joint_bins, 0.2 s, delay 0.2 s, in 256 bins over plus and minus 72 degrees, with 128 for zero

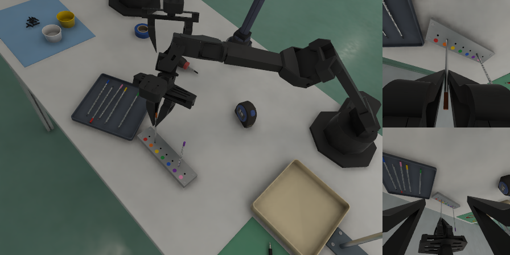R joints 62 3 104 -15 43 28, 312 -77 166, 40 36 -84, -68 73 0, 66. L joints 53 49 36 -28 84 69, 496 47 124, 48 15 -86, -27 96 1, 5. Camera 785 295 713, -48 -25 -84, -63 77 14

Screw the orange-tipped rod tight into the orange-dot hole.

128 128 128 128 128 128 255 124 117 148 138 107 96 0
